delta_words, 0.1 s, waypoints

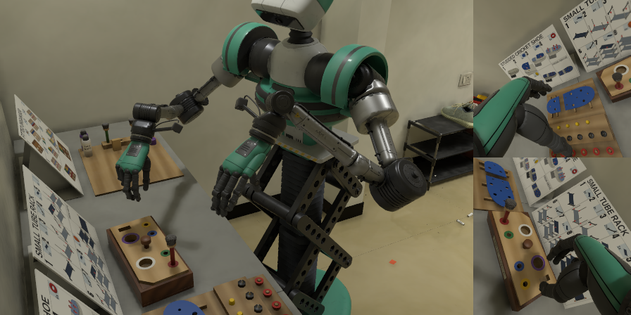R -273 666 1076, 1 100 -2, -33 -2 -95, 40, tips 15 19 124, 23 74 126, 7 74 125, -10 40 66, -21 39 60. L -2 530 832, 0 100 0, 76 0 65, 96, tips 15 12 123, 21 -106 124, 4 -106 125, -13 -107 122, -28 -104 102. Base. Camera 844, 0 46 89, 100 1 0

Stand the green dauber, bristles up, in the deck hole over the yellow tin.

R left 31 away 53 cw 7 open 1t500500500i500500500m500500500r500501500l500499499 L right 0 tipaway 0 B500500500
